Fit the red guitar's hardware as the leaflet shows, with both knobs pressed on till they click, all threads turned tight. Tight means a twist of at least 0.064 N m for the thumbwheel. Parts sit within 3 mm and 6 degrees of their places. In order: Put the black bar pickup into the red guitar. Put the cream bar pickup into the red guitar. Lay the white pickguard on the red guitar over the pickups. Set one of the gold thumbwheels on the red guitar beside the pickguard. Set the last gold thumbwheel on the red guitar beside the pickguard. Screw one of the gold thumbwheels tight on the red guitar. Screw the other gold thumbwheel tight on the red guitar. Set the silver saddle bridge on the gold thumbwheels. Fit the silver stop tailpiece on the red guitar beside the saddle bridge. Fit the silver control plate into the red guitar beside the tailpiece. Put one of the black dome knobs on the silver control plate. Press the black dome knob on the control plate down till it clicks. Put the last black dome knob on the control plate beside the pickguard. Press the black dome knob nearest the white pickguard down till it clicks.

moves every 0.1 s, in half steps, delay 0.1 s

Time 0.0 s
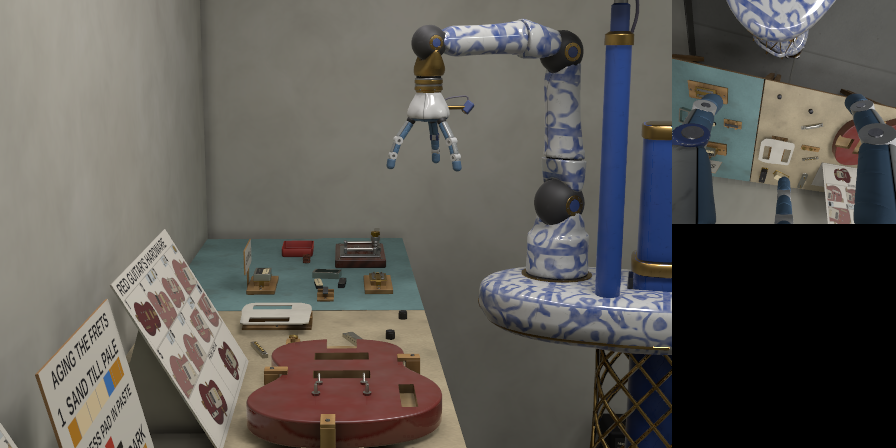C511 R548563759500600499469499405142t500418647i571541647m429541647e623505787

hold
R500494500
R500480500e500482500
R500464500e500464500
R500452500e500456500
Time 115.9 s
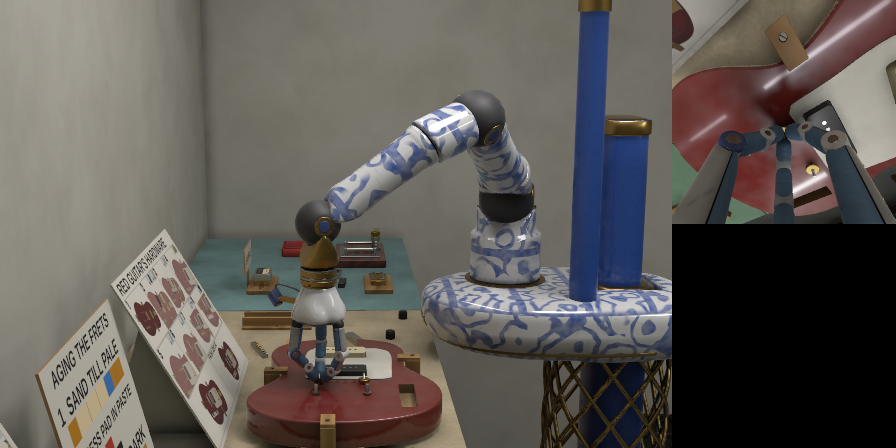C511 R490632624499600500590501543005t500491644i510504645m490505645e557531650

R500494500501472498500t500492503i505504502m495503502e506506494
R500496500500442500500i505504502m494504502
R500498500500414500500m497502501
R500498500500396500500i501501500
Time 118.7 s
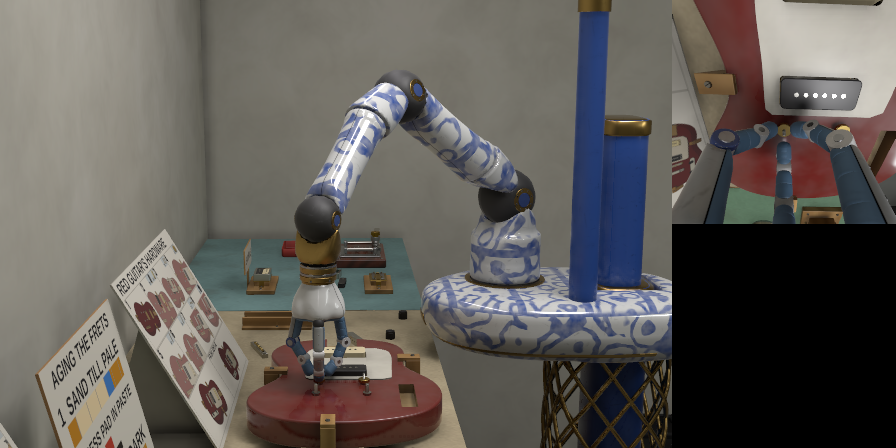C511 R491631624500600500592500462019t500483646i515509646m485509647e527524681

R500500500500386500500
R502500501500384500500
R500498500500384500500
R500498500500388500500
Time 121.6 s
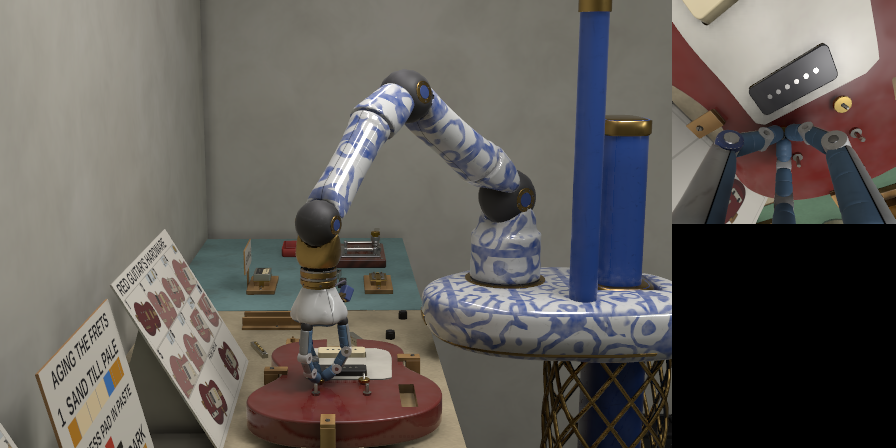C511 R491633624500600499540499408005t500490644i509505645m490505645e530523677

R499506502501620498500
R501506503501620498500
R501506503503620499500
R501506503503620499500
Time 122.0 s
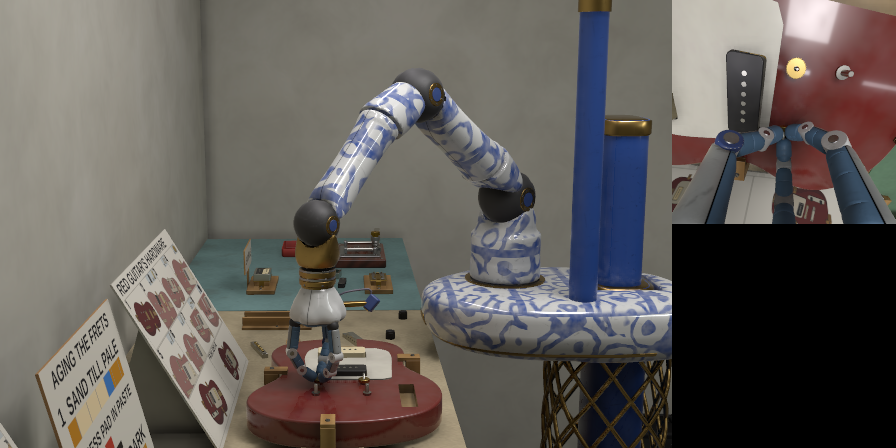C511 R491633624500600499465500406005t500490644i510505645m490505645e535523672

R501506503502618501500
R501506503500620500500
R502506504500620500500
R503506502501622498500
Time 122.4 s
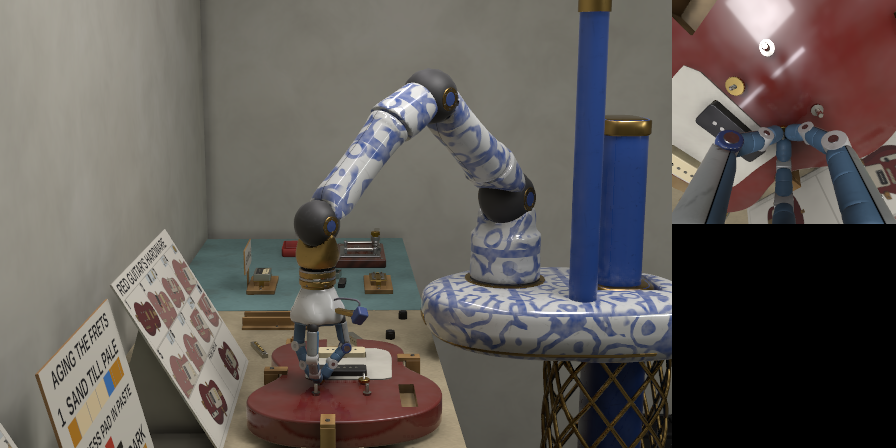C511 R490633624500600500402500478005t500490644i510505645m490505645e540523667

R502506501503622499500
R502506501502620501500
R502506501502618501500
R502506501500620500500e528514468
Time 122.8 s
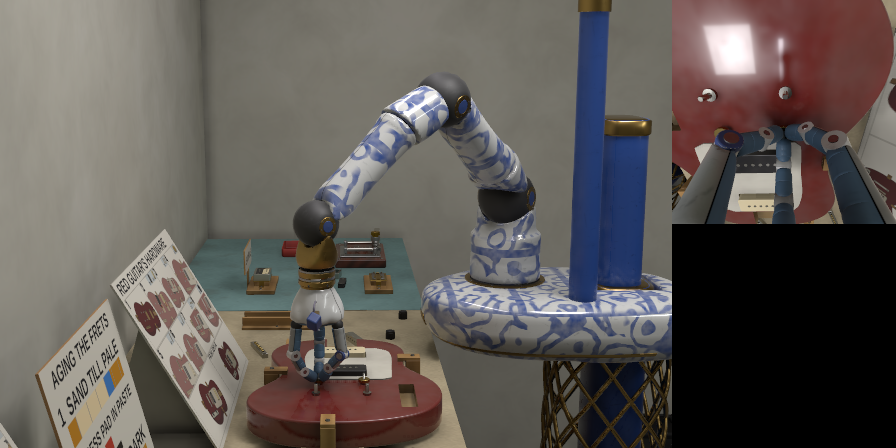C511 R490633624500600500421500562005t500490644i510505645m490505645e545524662

R502506501500622500500
R500506500502618501500
R500506500502602501500
R500506500500578500500
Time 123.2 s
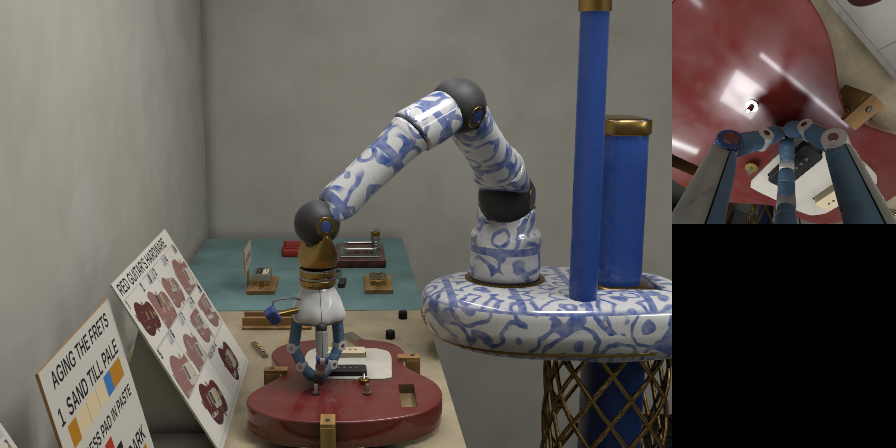C511 R490633624500600500498500600007t500490643i512501644m493509645e551527656

R500506500500546500500
hold
hold
hold
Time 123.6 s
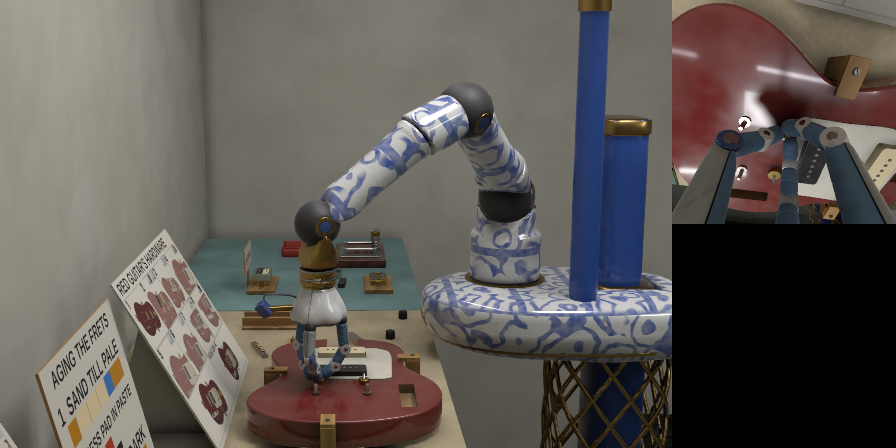C511 R490633624500600499534501594008t500490643i513498644m495512644e553528654

Rt500507497i486496492m511490492
Rt500501500i493500497m504494497
R499504502t500495503i501504501m496499501
R499498502t500493503i504506502m492501502
R499486502t500491504i504507503m491500503
R500474500t500492503i501508502m492497502
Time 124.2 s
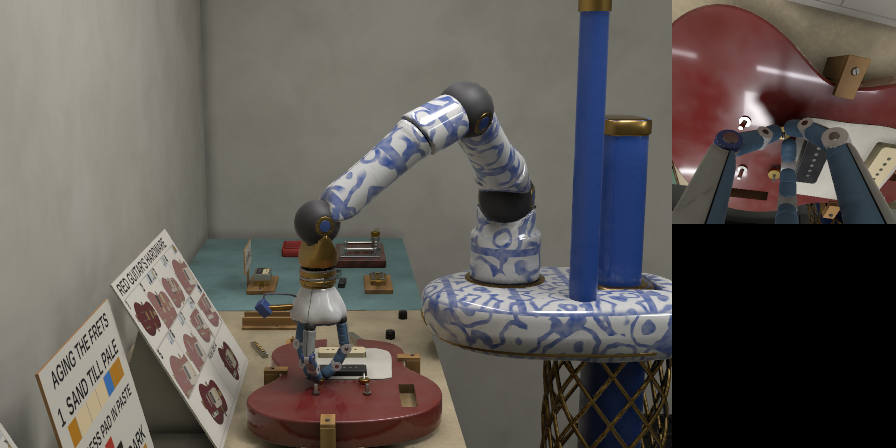C511 R490632624500600500534500594013t500486645i515503645m491512645e553528654

R500468500t500498501i499505501
R500472500m498497500
R500482500
hold
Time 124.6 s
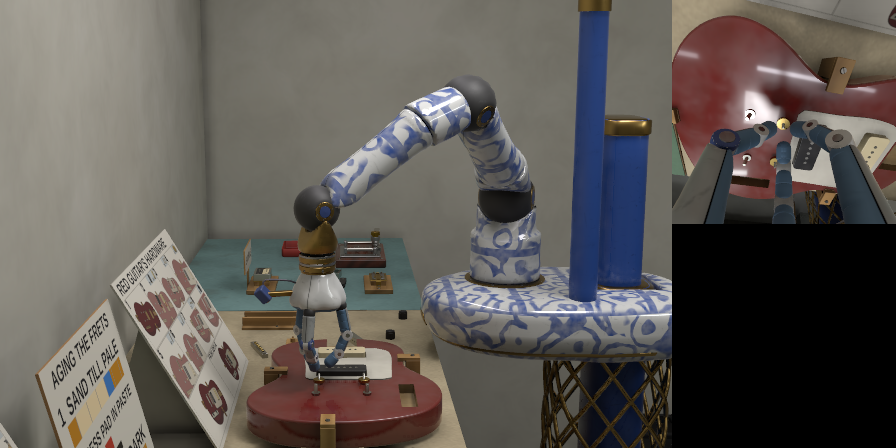C511 R490626624500600500534500594019t500482647i515508647m485508647e554525656

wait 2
Rt500497501i503502501m498502501
Rt500482505i516509505m484510505
Rt500462505i536521505m464521505
Rt500450501i548528500m452528500
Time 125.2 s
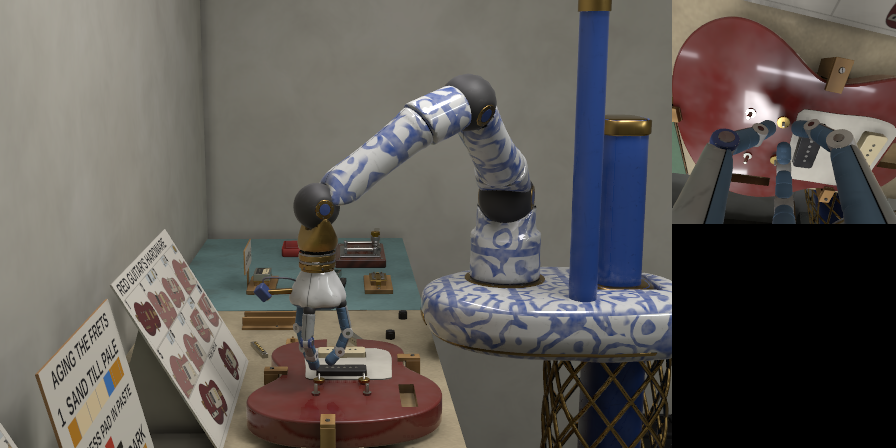C511 R490626624500600500534500594028t500477649i519511648m481511648e555525656

Rt500456495i541524495m459524495
Rt500471494
Rt500485496i511506496
hold
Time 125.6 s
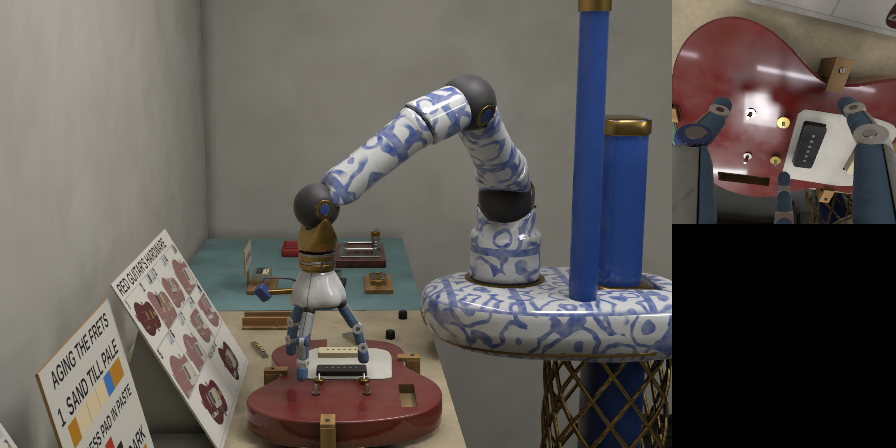C511 R490626624500600500534500594139t500423648i567539648m433539648e555525656

hold
Rt500501500
R500490500t500508500i496498500m504497500
R500474500t500513500i491495500m509494500
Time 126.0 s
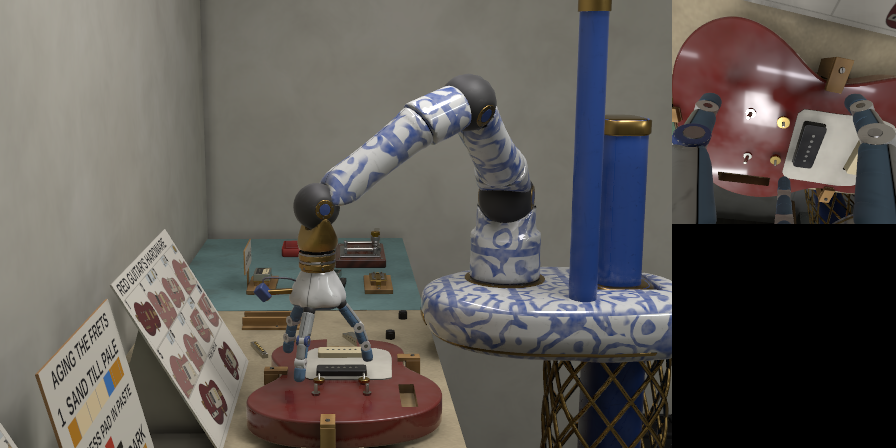C511 R490626624500600500534500594142t500417647i571541647m430541647e555525656

R501446503t500511500i491495500m510494500
R500414507500502500500t500509499i491495499m509495499
R497392515500504500500t500506499i491495499m509495499
R494386527501508498500t500505500i491495500m509495500
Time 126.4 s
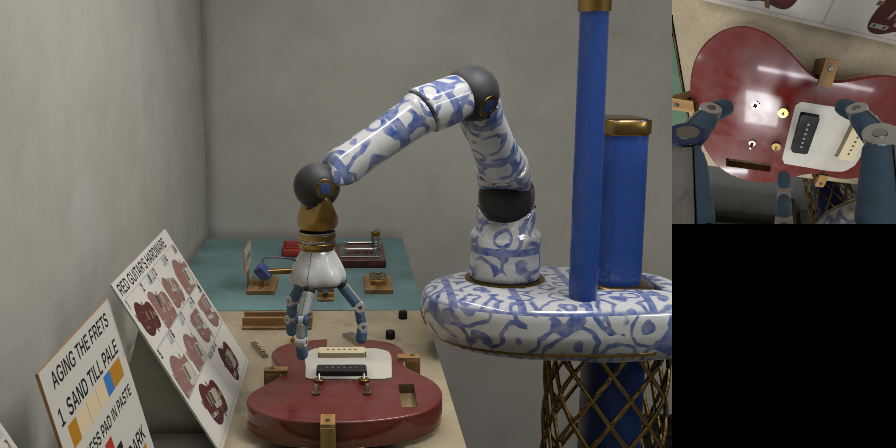C511 R490615625500600499534501594122t500431647i560535647m441534647e557520659

R491394549503514499500t500505500i490494500m510494500
R488412576502522501500t500507500i490494500m511494500
R486438596500528500500t500508500i490494500m510494500
R481468610501532498500t500508500i490494500m510494499e507472541
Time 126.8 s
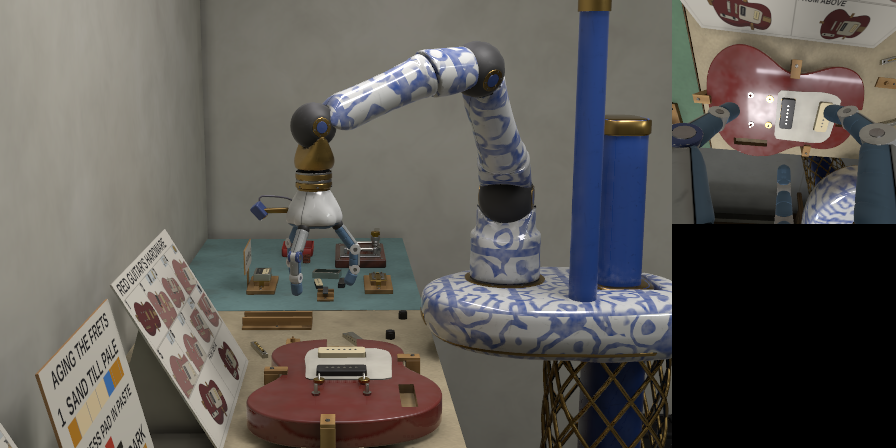C511 R489593635499600500544501590099t500438647i548528647m452527647e560510669

R476488619501534498500t500508500i490494496m511494495
R472498621503534499500t500508500i490494492m511494491
R464500618503534499500t500509500i490494488m511494487
R458500614503534499500t500510498i490494490m510494491
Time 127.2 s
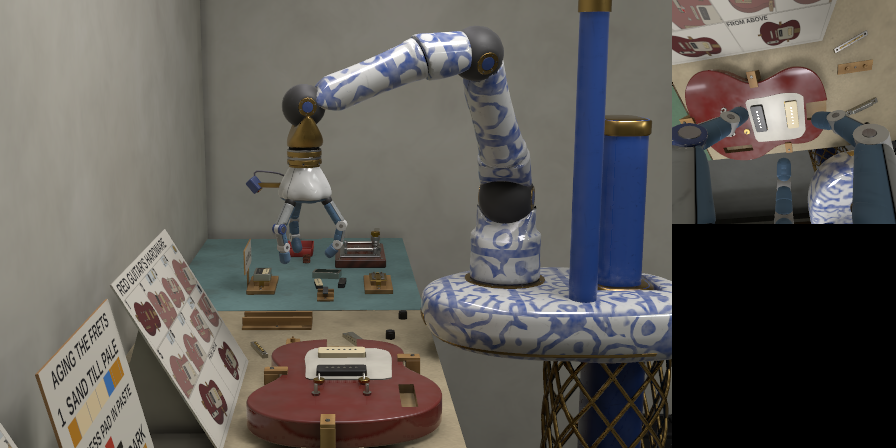C511 R484588660500600499565501576072t500448647i535520643m466520642e560504678

R450500611500536500500t500512492i491495493m505497495
R444502609500536500500t500512489i496498497m503498499
R443516604502532501500t500512489i497499499m503498499
R443536596502530501500t500510493i498499500
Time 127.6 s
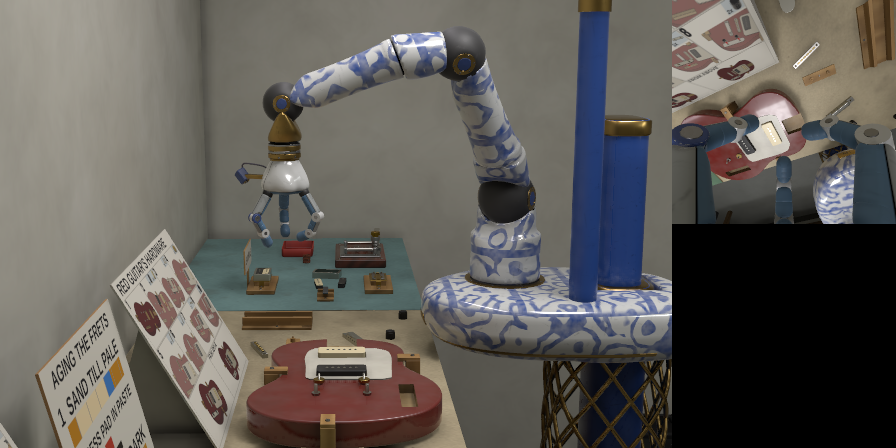C511 R475588681500600499581500559049t500461642i525515633m474515633e552505682

R450564582502526501500t500505499i496498498m504498498
R463590559502520501500t500505501i487492493m513493493
R476608539500514500500t500496501i500499500m500500501
R486616522499508502500t500499498i503502502m497502502e451548487
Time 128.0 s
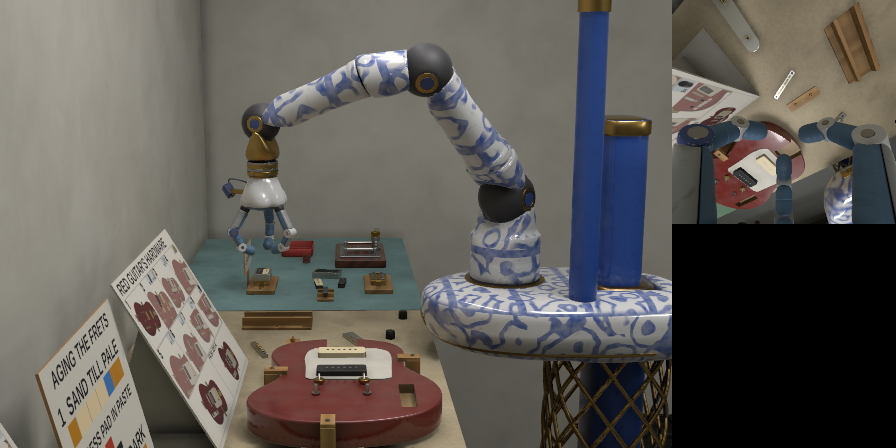C511 R463602702501600500592499540033t500472634i520512630m480511631e537513683

R493620510t500502498i506503504
R500620500t500503498
R502606497t500502500i501501501
R504590498
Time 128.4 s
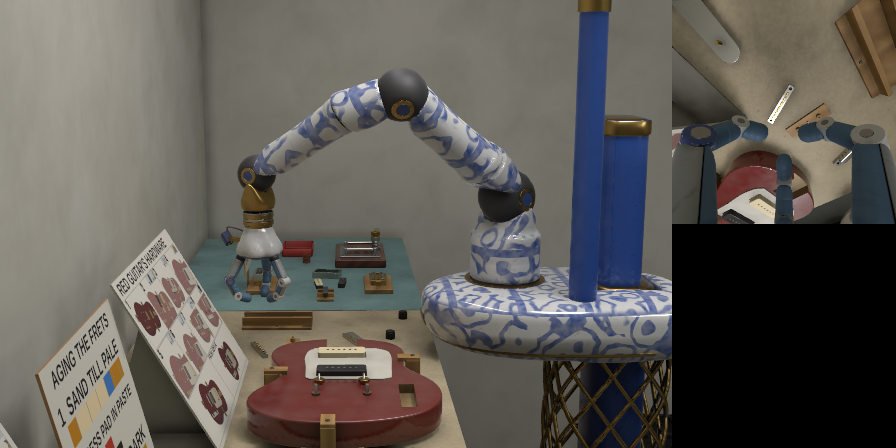C511 R461627705501600500593499536036t500473633i522513633m478513632e527524681

R503566499
R501542498
R501522498
hold
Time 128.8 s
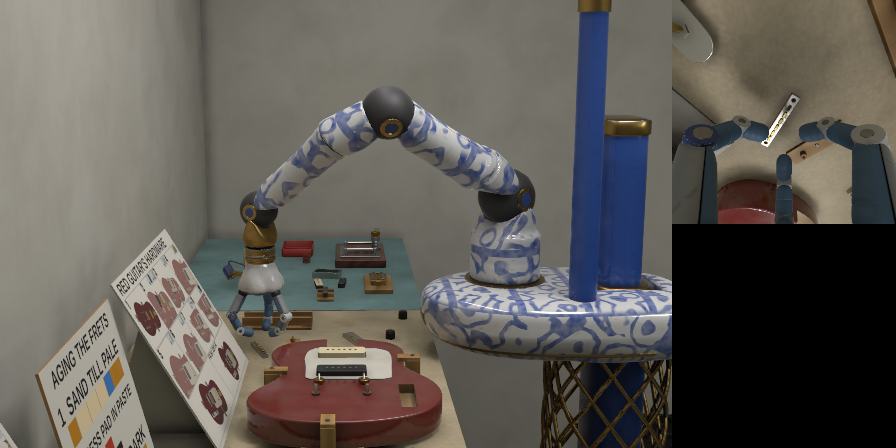C511 R461642705500600500593500536037t500473633i523513633m478513632e522531680

hold
hold
hold
R497504501
R496512499500502500500
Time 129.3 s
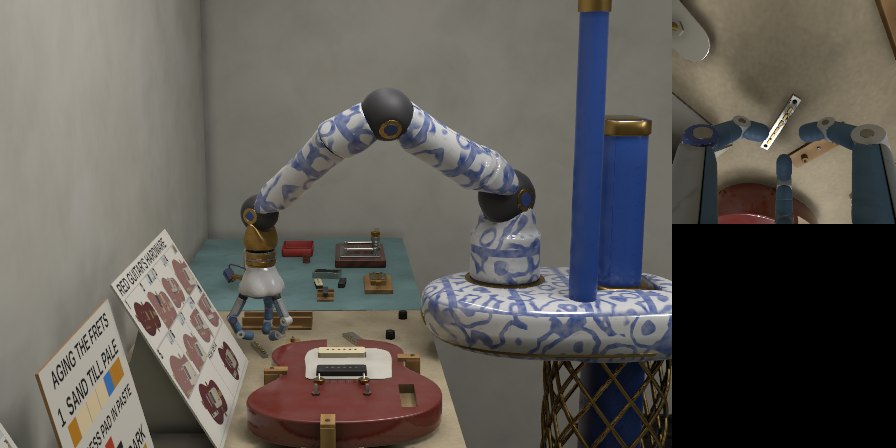C511 R461643705500600500593500536037t500473633i523513633m478513632e521531680

R496520499
R496526499
R497526501
R500522500
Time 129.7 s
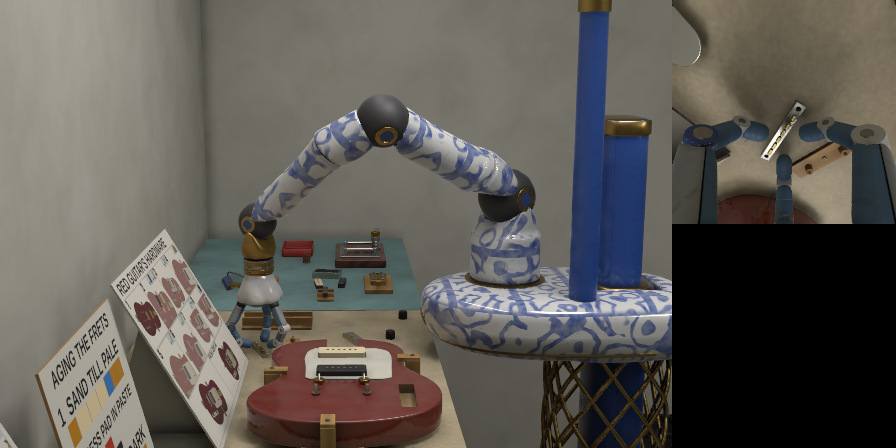C511 R460647705500600500593500535037t500473633i523513633m478513632e519534680

R500514500
R500508500
hold
hold
Rt500506500i495497500m505497500
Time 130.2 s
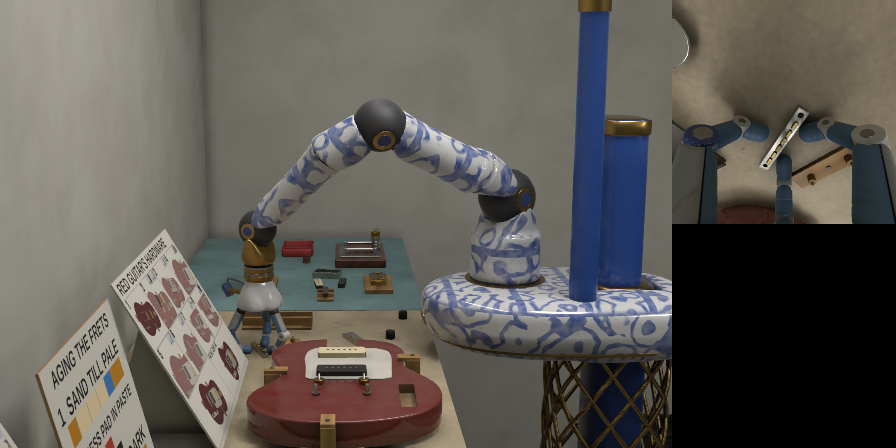C511 R460650705500600500593500536037t500474633i522513633m478513632e518536680

Rt500511500i490494500m509494500
Rt500512500i490494500m510494500
Rt500499499i499499499m501499499
Rt500500498i498498497m503498497
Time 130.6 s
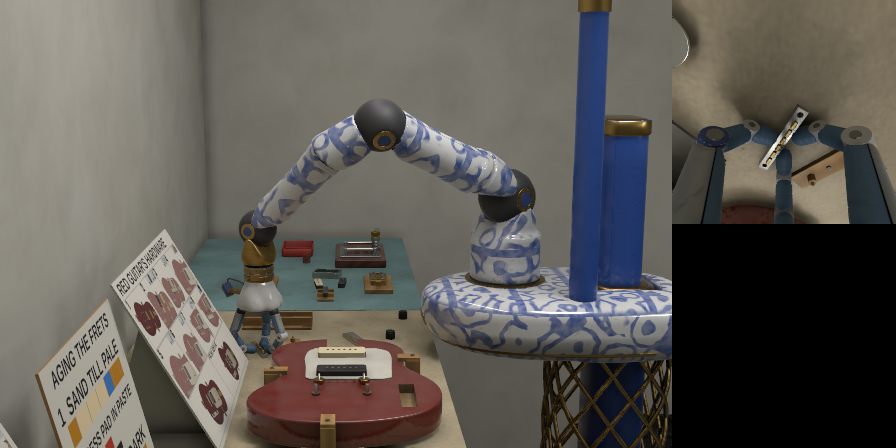C511 R460650705500600500593500535019t500483633i515509633m484509633e518536680

Ri498498497
Rt500503499i496498498m504498498
hold
hold
Rt500503499i499498500m501498500
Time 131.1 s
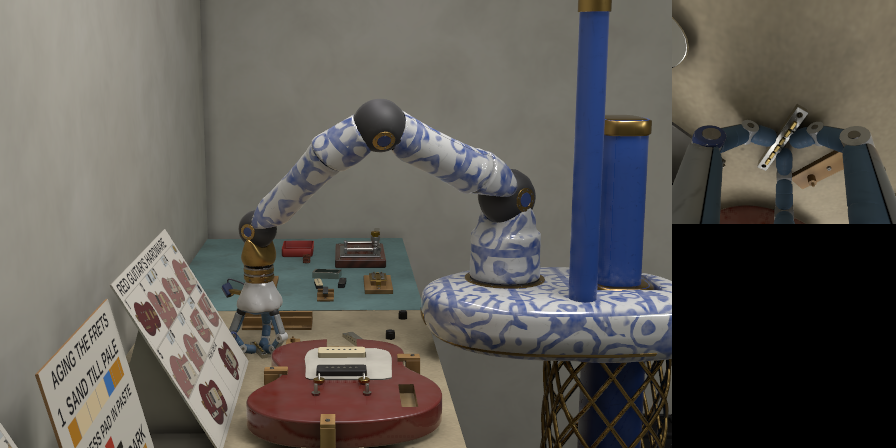C511 R460650705500600500593500535016t500482631i512508630m488508630e518536680

hold
R500496500m501498500
R500488500t500503499i499498500
R501472498i498497499m502497499
